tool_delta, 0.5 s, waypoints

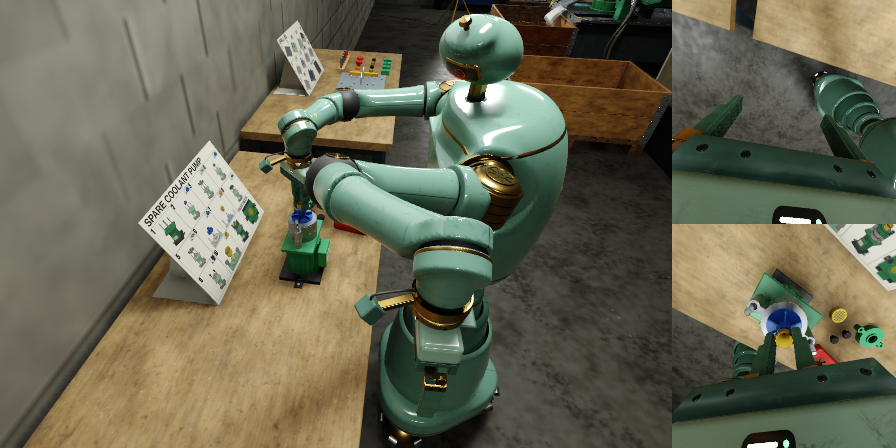R -82 618 857, 0 100 0, -62 0 78, 24. L 126 493 308, 0 100 0, 10 0 99, 110. Base. Camera 853, 1 63 78, 100 -2 0

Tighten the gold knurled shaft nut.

R501501500500500502524 L500500500500500500500 B500500500
